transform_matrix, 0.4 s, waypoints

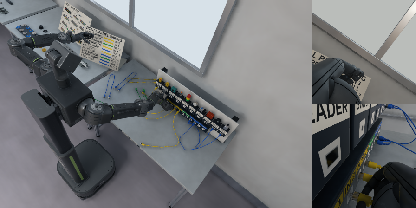R 692 -328 52, 55 2 -83, -4 -100 -5, 3, tips 14 27 90, 15 47 92, 5 38 53, -8 36 47, -18 35 43. L 506 402 386, 55 -79 -26, -82 -57 0, 81, tips 13 10 103, 18 -89 104, 3 -90 105, -11 -90 102, -24 -88 86. Base. Camera -238 -775 1390, 51 33 -79, 66 -74 13
right matrix: 0.831 -0.035 0.555 0.692 -0.056 -0.998 0.021 -0.328 0.553 -0.048 -0.832 0.052; gripper: 0.003; thumb: 0.014 0.027 0.090; index: 0.015 0.047 0.092; middle: 0.005 0.038 0.053; ring: -0.008 0.036 0.047; little: -0.018 0.035 0.043
left matrix: 0.149 -0.820 0.552 0.506 -0.212 -0.572 -0.792 0.402 0.966 0.001 -0.259 0.386; gripper: 0.081; thumb: 0.013 0.010 0.103; index: 0.018 -0.089 0.104; middle: 0.003 -0.090 0.105; ring: -0.011 -0.090 0.102; little: -0.024 -0.088 0.086
base: 0.000 0.000 0.000

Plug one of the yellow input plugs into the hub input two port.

right matrix: 0.831 -0.034 0.555 0.703 -0.056 -0.998 0.022 -0.325 0.553 -0.049 -0.832 0.053; gripper: 0.000; thumb: 0.016 0.041 0.083; index: 0.019 0.031 0.082
left matrix: 0.151 -0.820 0.552 0.507 -0.213 -0.572 -0.792 0.402 0.965 0.002 -0.261 0.386
